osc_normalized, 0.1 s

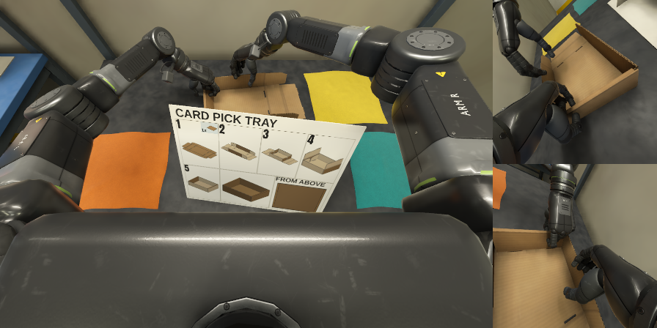R 600 12 95, -7 7 -100, 58 81 2, 46, tips 15 16 125, 21 77 125, 4 78 125, -13 78 121, -27 80 109. L 572 155 36, -1 5 -100, -14 99 5, 5, tips 18 -34 106, 19 -62 107, 6 -45 62, -10 -43 56, -22 -42 51. Base. Head 0 66. Camera 62 1 572, 39 0 -92, 0 -100 0

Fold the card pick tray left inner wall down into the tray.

[-0.057, 0.012, 0.000, -0.008, -0.040, 0.090, 0.03, 0.000, 0.000, 0.000, 0.000, 0.000, 0.000, 0.000, 0.000, 0.000, 0.000, 0.000, 0.000, 0.000, 0.000, 0.000, 0.000, 0.000, 0.000, 0.000, 0.000, 0.000, 1.00, 0.006, 0.002, 0.007, 0.004, -0.003, -0.006, 0.000, 0.000, 0.000, 0.000, 0.000, 0.000, 0.000, 0.000, 0.000, 0.000, 0.000, 0.000, 0.000, 0.000]
